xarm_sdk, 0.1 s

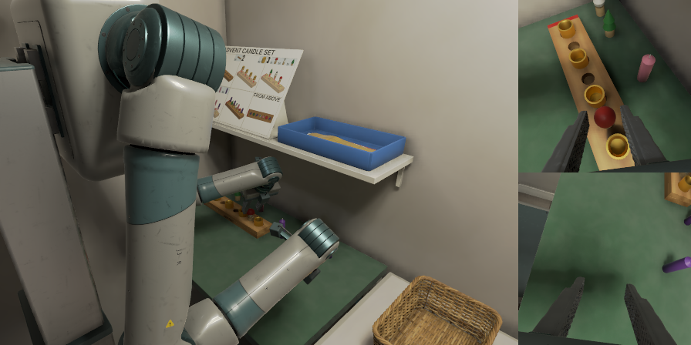R 336 -214 97, 18 47 -86, 98 1 21, 59. L 541 154 83, 16 53 -83, 96 -28 0, 46. Base. Camera -149 -649 705, 61 68 -41, 74 -67 0
right.set_servo_cartesian([336.2, -213.8, 96.6, 166.7, -27.3, 96.5])
right.set_gripper_position(391)
left.set_servo_cartesian([540.6, 154.1, 83.0, 179.8, -33.9, 73.6])
left.set_gripper_position(307)
base.move(0.0, 0.0, 0.0)

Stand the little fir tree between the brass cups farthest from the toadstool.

right.set_servo_cartesian([336.1, -213.7, 96.5, 166.7, -27.2, 96.5])
left.set_servo_cartesian([540.1, 156.2, 107.6, 179.6, -40.0, 70.7])
left.set_gripper_position(326)
base.move(-0.1, 0.0, 0.0)
